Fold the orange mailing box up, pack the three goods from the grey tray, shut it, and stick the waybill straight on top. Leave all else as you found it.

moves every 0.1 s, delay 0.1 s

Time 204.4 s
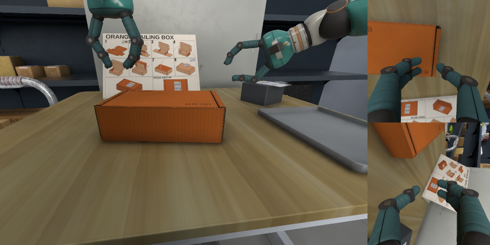C522 R542514379423545545458411517034t500474645i512525647m488525647e621481287 L466508354500600500400500504029t500524645i512478647m488477646e417463299 E494522

R555502502503512505500 L514500519
R556503502503512505500 L507500509
R556503502502512505500 L501500502500500500500
R556502502502512505500
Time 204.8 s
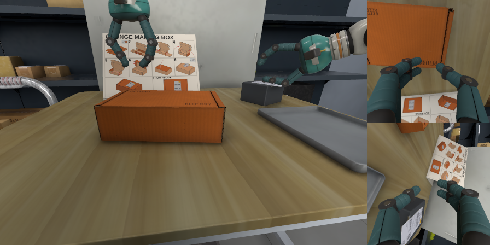C522 R569515381430537561469407521034t500474645i512525647m488525647e631483273 L472508362500600500400500504029t500524645i512478647m488477646e429462302 E494522

R556502502503512505500
R555503502503512504500
R555503502502512504500
R555503503502511505500
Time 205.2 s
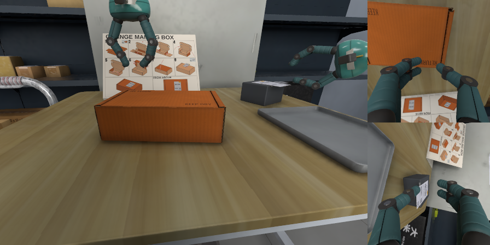C522 R593516382440530574479405522034t500474645i512525647m488525647e635485265 L472508362500600500400500504029t500524645i512478647m488477646e429462302 E494522

R541503502502508504500
R518502501501504502500
hold
R499500500
